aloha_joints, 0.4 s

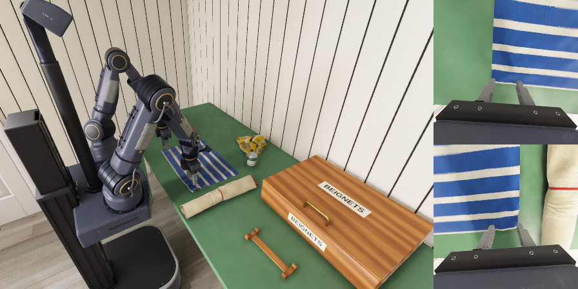R joints -16 30 -7 124 -30 34 36, 363 -153 53, 0 1 -100, 0 -100 -1, 49. L joints -38 33 -39 125 1 29 3, 362 183 52, 0 0 -100, 0 -100 0, 46. Torso joints 493. Base. Camera 22 -934 794, 44 71 -55, 85 -53 -1
[-0.659, 0.584, -0.681, 2.177, 0.009, 0.510, 0.055, 0.42, -0.280, 0.520, -0.115, 2.162, -0.524, 0.588, 0.635, 0.44, 0.493, 0.000, 0.000, 0.000]

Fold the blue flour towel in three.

[-0.579, 0.651, -0.627, 2.218, 0.035, 0.388, 0.022, 0.42, -0.282, 0.602, -0.155, 2.198, -0.586, 0.468, 0.692, 0.44, 0.493, 0.000, 0.000, 0.000]
